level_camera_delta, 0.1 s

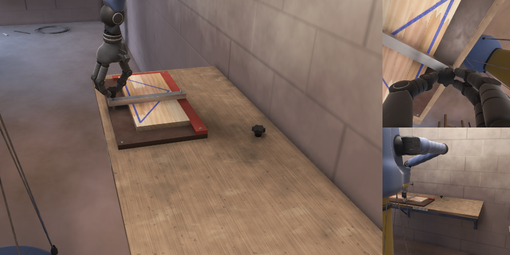R -268 556 1304, -9 99 8, -74 -1 -68, 32, tips 0 -28 176, 15 27 177, -15 25 178. Base. Camera 1475, 1 48 88, 100 -2 0

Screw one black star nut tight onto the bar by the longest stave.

R503500498500500500485t500523491i500481493m500480493 B500500500
